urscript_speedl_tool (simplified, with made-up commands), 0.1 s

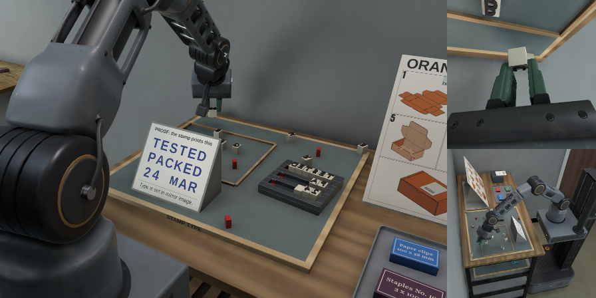R -27 383 962, 2 87 48, -100 1 2, 19. Base. Camera 469, 0 47 88, 100 0 0

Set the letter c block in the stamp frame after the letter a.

speedl(in_tool([0.209, -0.123, -0.113, -0.33, 0.11, -0.67]), a=5)
rq_move(219)
set_base([0.000, 0.000, 0.00])
